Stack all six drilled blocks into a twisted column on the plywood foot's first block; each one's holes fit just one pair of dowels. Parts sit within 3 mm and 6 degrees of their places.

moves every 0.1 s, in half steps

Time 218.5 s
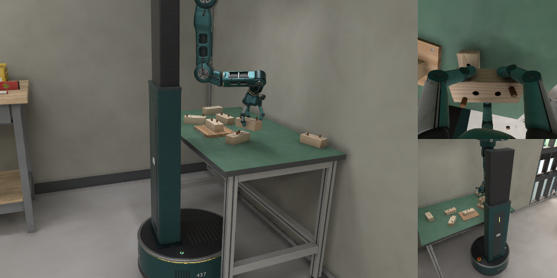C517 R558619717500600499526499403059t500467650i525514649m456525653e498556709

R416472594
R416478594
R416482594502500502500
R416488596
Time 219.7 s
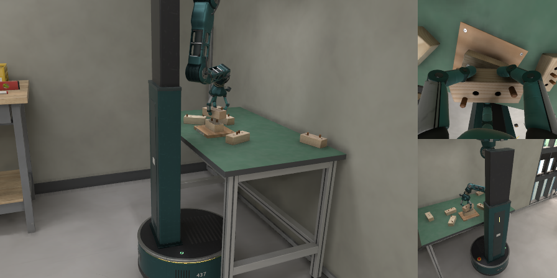C517 R516618765498600497526498403059t500467650i525514649m456525653e489554692

R500504502
hold
hold
hold
R500502500500498500500
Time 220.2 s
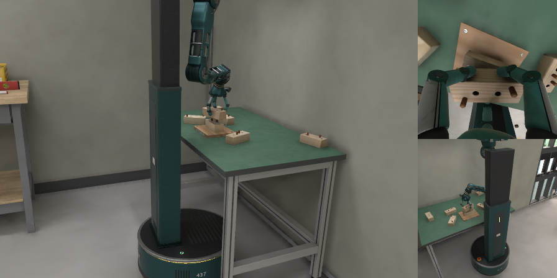C517 R516618765498600498526498403059t500467650i525514649m456525653e489554693

R502506500500498502500
R502508502500498502500
R502508502
R500508500
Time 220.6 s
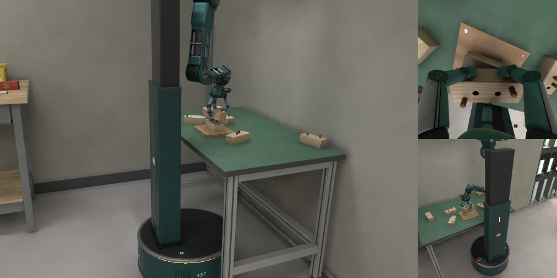C517 R516619766498600498527499404059t500467650i525514649m456525653e489554693

R500506500
R500506500
R500506500
R500506500
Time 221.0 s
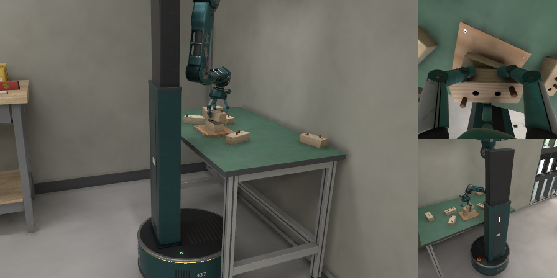C517 R516621766498600498527499404059t500467650i525514649m456525653e489554694

R500506500
R500508500
R500510500
R500512500
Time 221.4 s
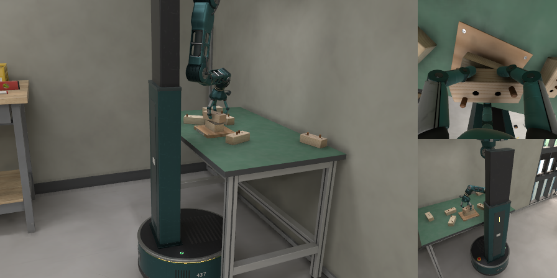C517 R516623766498600498527499404059t500467650i525514649m456525653e489554694

R500510500
R500508500
R500504500
hold
Ri481489491
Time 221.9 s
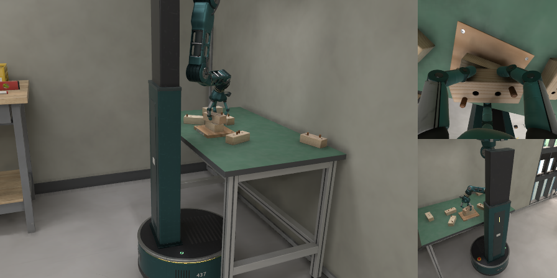C517 R516625766497600498527498404059t500467650i525514649m456525652e490554694

R500502500
R500504500t500509497i482489492
R500502500t500498501i494496499m526485495
R498500498t500480503i516509504m503498500
R498500498t500470502i531518503m489507500
R498494498t500470501i533519501m486508499
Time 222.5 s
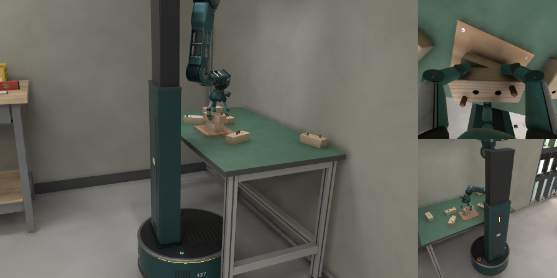C517 R516625765497600498527498404082t500449653i538522653m455526653e489554694

R500470502t500483500i521512499m486508499
R502444508t500495500i507504499m494503499
R509424526500502500500m499501500
R516418551500506500500
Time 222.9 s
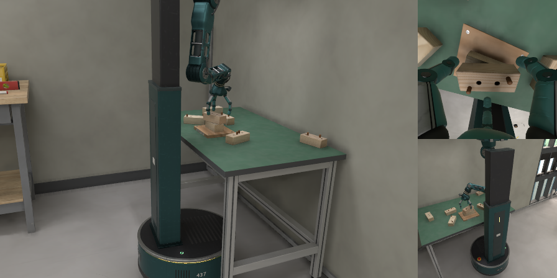C517 R516617766498600498527499404117t500433653i558533652m442533652e490554694

R526438581500512498500
R534468604500514498500
R537500616500514500500
R537522618502514500500
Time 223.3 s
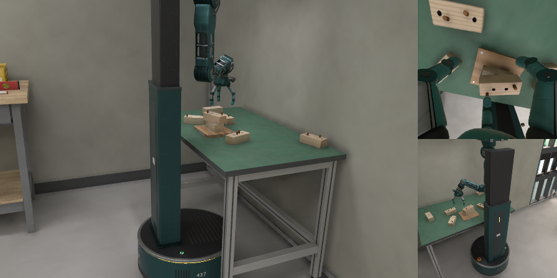C517 R523607787498600498518498402116t500434653i558533652m443533652e499556711

R535540614502514498500
R533550606502512498500
R530558597504512498500
R526560585504512496500
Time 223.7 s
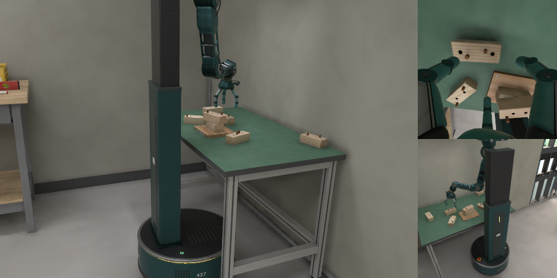C517 R530616809499600499509499400116t500434653i558533652m443533652e507552731

R519552561502510496500
R512538537502506498500
R505522514
hold
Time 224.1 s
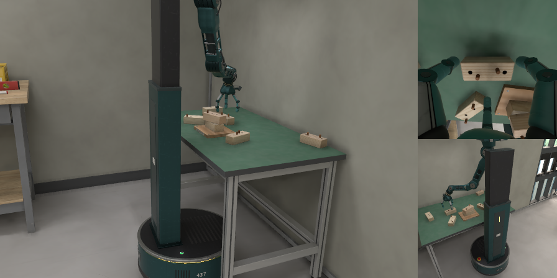C517 R533625818500600499504499400116t500434653i558533652m443533652e511548742

hold
hold
R500518500t500504500i497498500m503498500
R502538500t500509500i492495500m508495500
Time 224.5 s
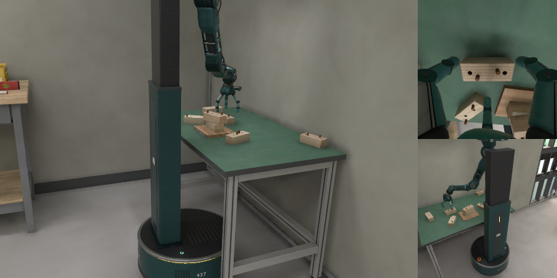C517 R533626818500600500504500400115t500435653i557533652m443533652e511548742

R502554502t500511500i489494500m511494500
R500560502t500508500i489494500m511494500
R500554500t500505500i489494500m511494500
R500540498t500504500i489494500m511494500
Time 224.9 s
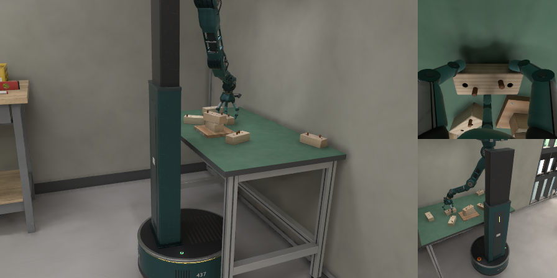C517 R533637818500600499504499400088t500446653i545526652m456525652e513544749

Rt500505500i490494500m510494500
R500506500t500507500i496498500m499500500
Rt500511500i501501500
Rt500501500i498499500m502499500
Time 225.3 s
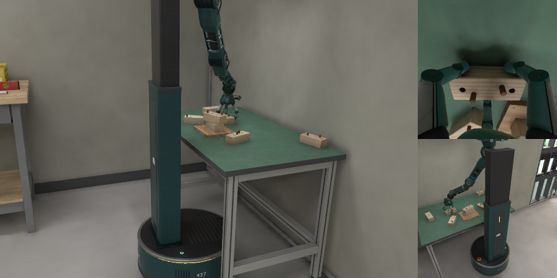C517 R533640818500600500504500400077t500454653i539522652m458524653e515543751

Rt500507498i486492497m516491497
Rt500516496i474485492m528484492
R500496500t500524493i468481486m535480486
R498476498t500521494i472484488
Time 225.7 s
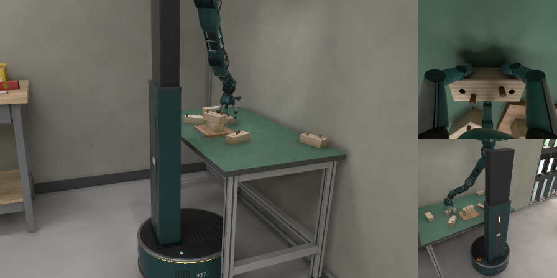C517 R533640818500600500504500400064t500462651i531518651m458524652e514543751

R496450492500498500500t500515495
R491430476500492500500
R488422461500488500500
R482420443500482502500
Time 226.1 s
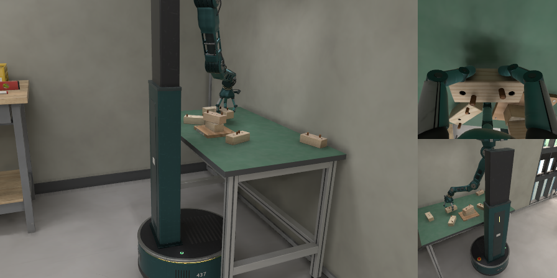C517 R531627814500600500509500400061t500466650i528516650m457525652e510550738

R475418427498476502500
R470424413498472502500
R466432402498470502500
R462444396498468502500i479488490
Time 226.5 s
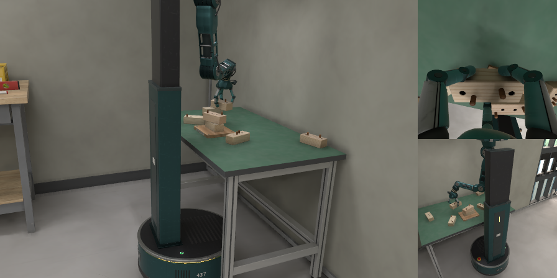C517 R525612797499600500527500404061t500466650i528516650m457525652e503555720

R463454392496468502500
R463466392496466502500
R462478396496464502500
R468496415498468502500
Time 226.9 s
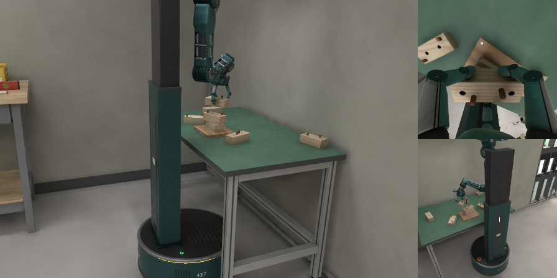C517 R518604775499600498549499413061t500466650i528516650m457525652e495556703

R479512441498478502500
R489520470498488502500
R497516488
hold
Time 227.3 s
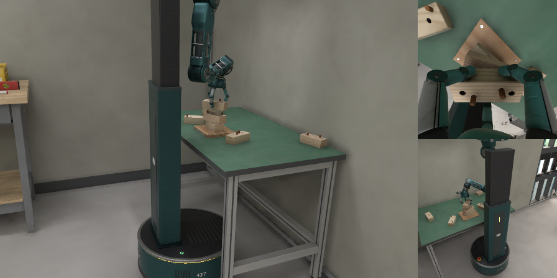C517 R515607767499600497558499418061t500466650i528516650m457525652e491555698

hold
hold
hold
R500502500
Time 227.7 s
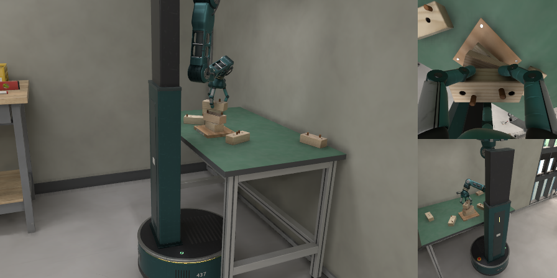C517 R515607767499600497558498418061t500466650i528516650m457525652e491555698

R500506498500502500500
R502510498500504500500
R502510498
R500508500
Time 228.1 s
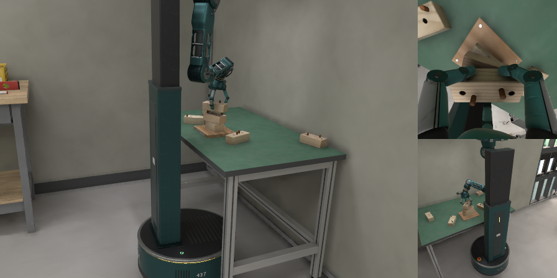C517 R515609766499600497556498417061t500466650i528516650m457525652e491555697

R500506500
R500506500
R500506500
R498506500
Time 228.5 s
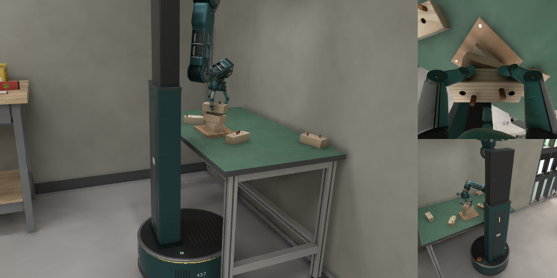C517 R515610766499600497556499417061t500466650i528516650m457525652e491555697

R500508500
R500508500
R500510500
R500510500
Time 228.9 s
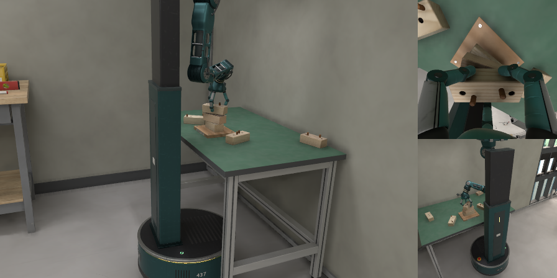C517 R515613766499600497556498417061t500466650i528516650m457525652e491555697

R500510500
R500508500
R500504500
R500502500
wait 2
R500502498t500510497i480488491m537479487
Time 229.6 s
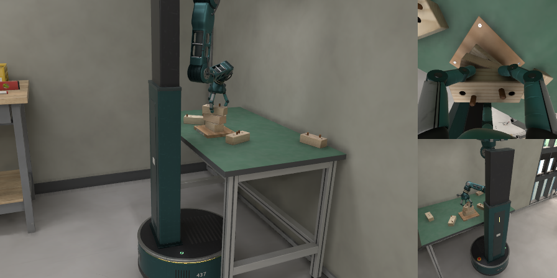C517 R515614766499600497556498417061t500466650i527516650m457525652e491555697

Rt500499501i492495498m525486495
R498500496t500481503i514508503m502499500
R498494496t500469503i528516503m488507501
R498472500t500470501i530518501m485509500
R496444508t500484499m485508499
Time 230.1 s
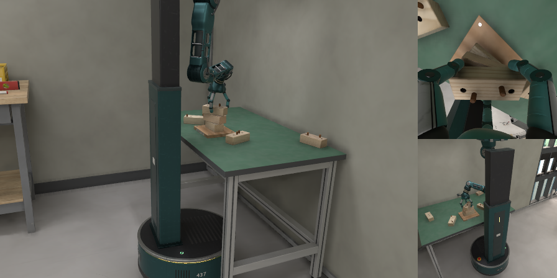C517 R514613766499600497556498417094t500442653i545526654m452528653e491555697

R485424523500496498500t500496499i507504499m494503499
R472422543500492498500
R455450568500486500500m501500500
R442488588502484502500
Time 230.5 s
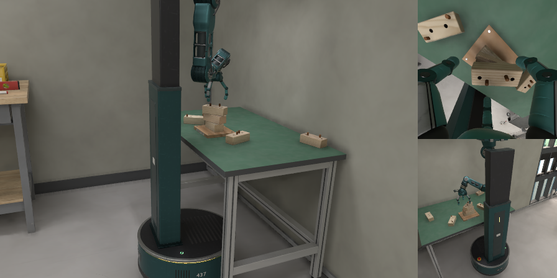C517 R509598774500600498561498420117t500434652i558533652m442533652e496556702

R436526597502482502500
R434550597502484500500
R436566593502484500500
R438576589504484500500
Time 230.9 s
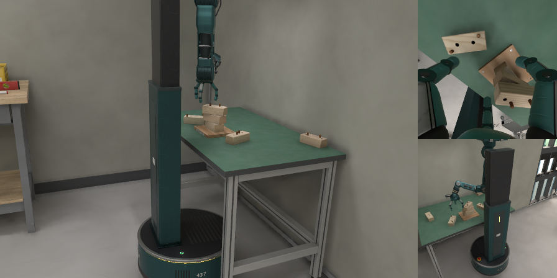C517 R496606794501600498569498428116t500434652i558533653m443533652e499555717

R444580582504484502500
R451580570504486502500
R466568551504490502500
R481550531504494500500
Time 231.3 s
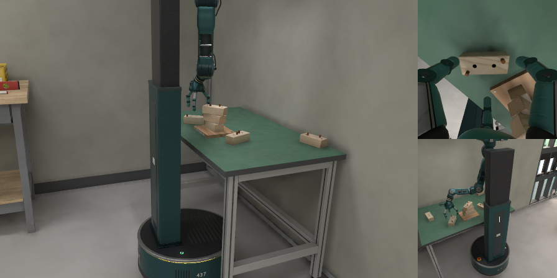C517 R486621808500600499576499435116t500434652i558533653m443533652e498553732

R491528514
hold
hold
hold
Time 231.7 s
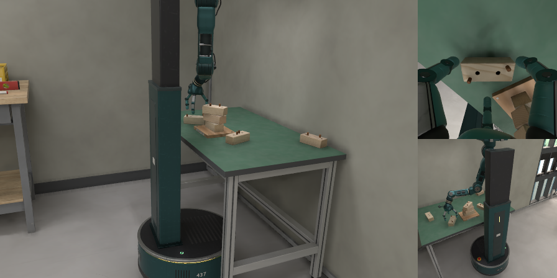C517 R485625810500600500577500436116t500434652i558533653m443533652e498552735

R502518500t500505500i495497500m505497500
R500538502t500511500i490495500m510494500
R500554502t500511500i490494500m511494500
R500560500t500508500i490494500m511494500
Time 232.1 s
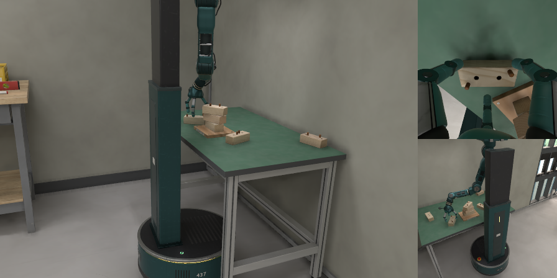C517 R485631810500600500577500436097t500443652i550529653m451528652e498551737

R500554498t500504500i490494500m510494500
R500540498t500504500i490494500m510494500
R500520500t500505500i490494500m510494500
Rt500509500i499500500m499500500
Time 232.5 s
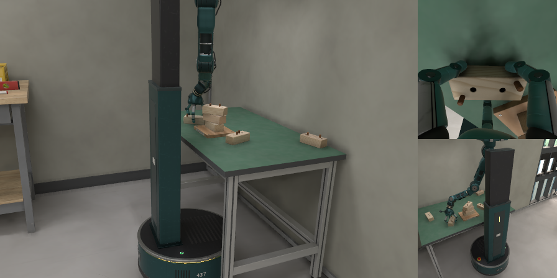C517 R485640810500600500577500436078t500449652i539523653m460523653e498549742

Rt500512500
Rt500503500i494496499m507496499
Rt500510498i481489495m521488495
R500500500t500518495i470483489m532481489
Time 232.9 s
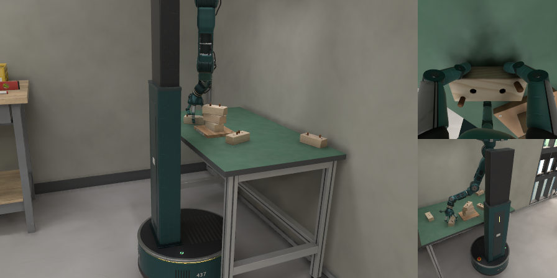C517 R485640810500600500577500436073t500456652i538522652m459524653e498549741

R500496500t500522494i469482487m535480487
R500474500t500519494m536479486
R502448498m537479486
R506420492500498500500t500511496i478487490
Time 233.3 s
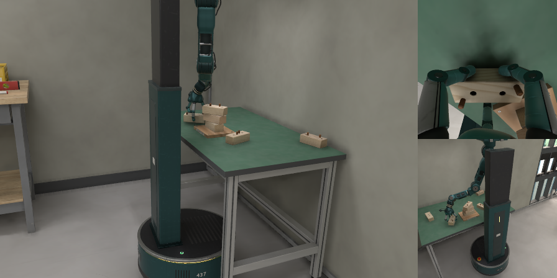C517 R485635810500600500577500436061t500466650i528516650m457525653e498551738

R511400482
R519388471
R526390461498498500500
R534398449
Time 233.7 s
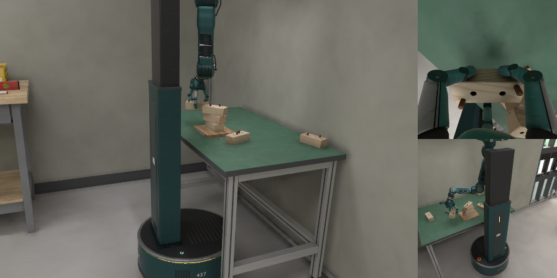C517 R488614805500600501578501437061t500467650i528516650m457525653e499554727

R543408438496496500500
R549420426496496500500
R556432418496496500500
R560448411496496500500
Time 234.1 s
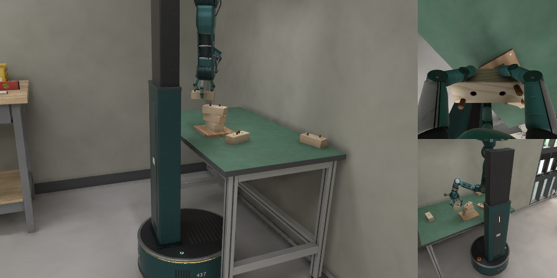C517 R498597790500600500579500439061t500467650i528516650m457525653e500555717

R562462405496494500500
R560484407496494500500
R556500416496494500500
R541516440
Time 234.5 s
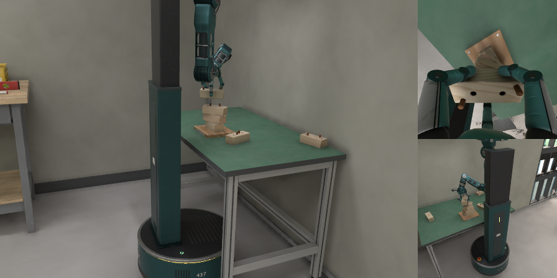C517 R510592772499600499582500442061t500467650i528516650m457525653e497556706

R524524465
R511522486
R504514496
hold
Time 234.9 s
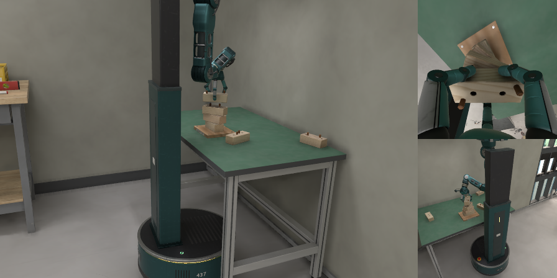C517 R513596767500600498582499443061t500467650i528516650m457525653e495556704

hold
hold
R500500500
R500506500500502498500
R502510500500504498500
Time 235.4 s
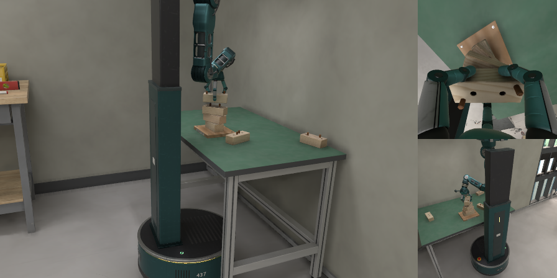C517 R513597767500600498582498442061t500467650i528516650m457525653e495556703

R500510500
R500508500500502500500
R500506500
R500506500
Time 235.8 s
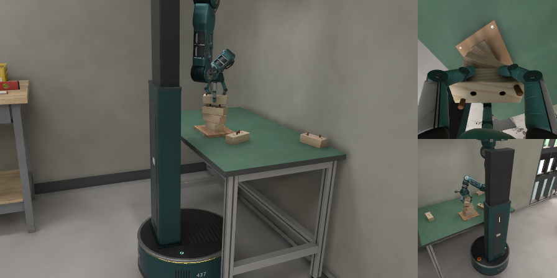C517 R513599767501600498581498441061t500467650i528516650m457525653e495556703

R500504500
R500506500
R500510500
R500512500
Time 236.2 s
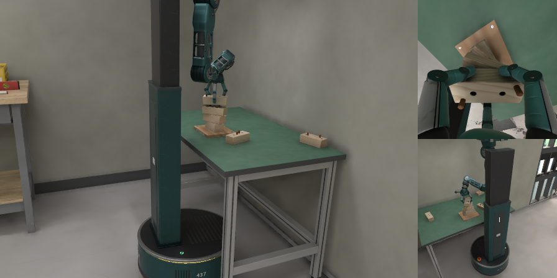C517 R513600767501600498581498441060t500467650i527516650m457525653e494556702

R500510500
R500510500
R500510500
R500510500
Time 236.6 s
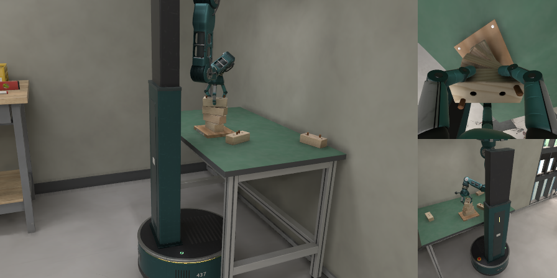C517 R513602767500600498581498441060t500467650i527516650m457525653e494556702

hold
hold
R500502498
Rt500505499i485491494m532482490
R500500496t500488503i505503502m512493499
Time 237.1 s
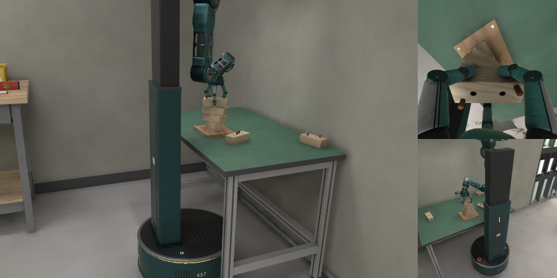C517 R513603767501600497581498441061t500466650i528516650m457525653e494556702

R500494494t500473503i525514503m492505500
R506474492t500470502i529517502m486508500
R520452491500504500500t500477499i527516499m483510499
R549436482500518500500t500491499i512507498m491505499
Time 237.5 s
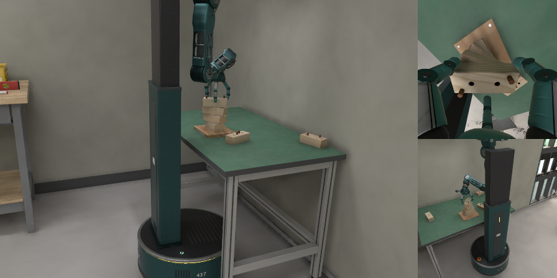C517 R516596765500600498579498439115t500434652i557533653m443533653e494556703

R577436471500534500500t500498500i503502499
R600444466502548498500i499499500m501500500
R614458465504558498500
R620470461504560498500
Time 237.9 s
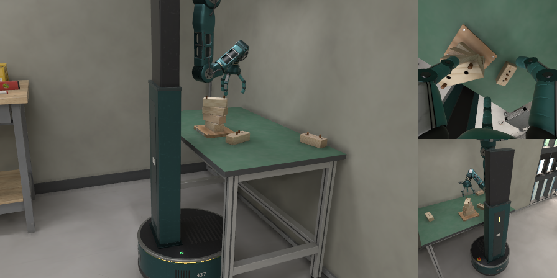C517 R533586759500600500558500419116t500434653i558533652m443533652e497556707

R622478457504556496500
R620484453500550498500
R618490447498546500500
R617494441496544502500
